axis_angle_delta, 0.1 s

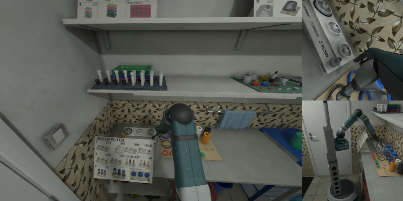R 616 -90 108, 1 -16 -99, 100 3 0, 67, tips 15 -9 124, 15 103 125, 7 43 74. Base. Camera 27 149 847, 83 -23 -50, -27 -96 0

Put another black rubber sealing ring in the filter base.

position: -2.7 -4.3 -0.5; rotation: -0.27 0.07 -0.96 3.6; thumb: 0.0 0.0 0.0; index: 0.1 0.0 0.0; middle: 0.0 0.0 0.0
base: 0.0 0.0 0.0
